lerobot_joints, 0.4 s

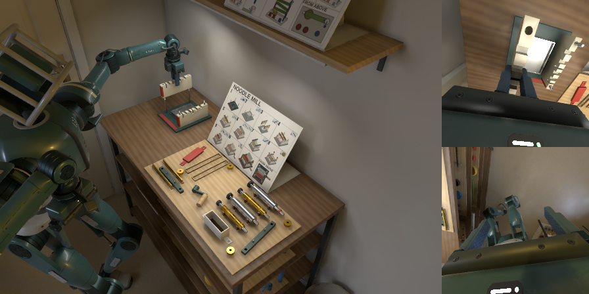R joints 129 70 -90 129 -55 109 -100, 281 -265 1114, -1 0 -100, -26 -97 0, 110. L joints 83 97 -77 66 -92 96 14, 278 710 969, 0 0 -100, 71 -71 0, 18. Torso joints 363. Base. Camera 719 -757 1854, -11 75 -65, 99 14 0
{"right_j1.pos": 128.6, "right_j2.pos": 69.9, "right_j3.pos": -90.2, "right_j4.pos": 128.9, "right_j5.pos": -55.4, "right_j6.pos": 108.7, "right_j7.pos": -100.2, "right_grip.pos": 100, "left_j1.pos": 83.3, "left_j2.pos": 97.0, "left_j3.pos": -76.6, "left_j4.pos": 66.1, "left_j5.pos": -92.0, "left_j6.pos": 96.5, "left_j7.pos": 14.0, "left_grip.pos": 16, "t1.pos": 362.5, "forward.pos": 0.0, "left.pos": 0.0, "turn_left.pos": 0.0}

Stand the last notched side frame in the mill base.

{"right_j1.pos": 128.6, "right_j2.pos": 70.0, "right_j3.pos": -90.2, "right_j4.pos": 129.0, "right_j5.pos": -55.4, "right_j6.pos": 108.7, "right_j7.pos": -100.2, "right_grip.pos": 100, "left_j1.pos": 82.4, "left_j2.pos": 97.6, "left_j3.pos": -77.7, "left_j4.pos": 67.0, "left_j5.pos": -90.9, "left_j6.pos": 94.6, "left_j7.pos": 14.4, "left_grip.pos": 0, "t1.pos": 362.7, "forward.pos": 0.1, "left.pos": 0.0, "turn_left.pos": 0.0}
